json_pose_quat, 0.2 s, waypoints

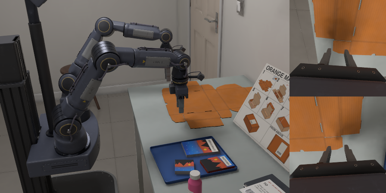R 546 -181 67, 1 8 -100, -5 -100 -8, 40. L 567 178 66, 0 -9 -100, -5 -99 9, 40. Base. Camera 238 -1474 733, 11 90 -42, 99 -15 -6
{"right": {"position": [0.546, -0.181, 0.067], "rotation": [0.042, -0.999, 0.026, -0.003], "gripper": 0.040}, "left": {"position": [0.567, 0.178, 0.066], "rotation": [0.043, 0.999, -0.027, -0.001], "gripper": 0.040}, "base": [0.000, 0.000, 0.000]}

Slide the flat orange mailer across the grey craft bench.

{"right": {"position": [0.546, -0.181, 0.056]}, "left": {"position": [0.567, 0.177, 0.056]}}
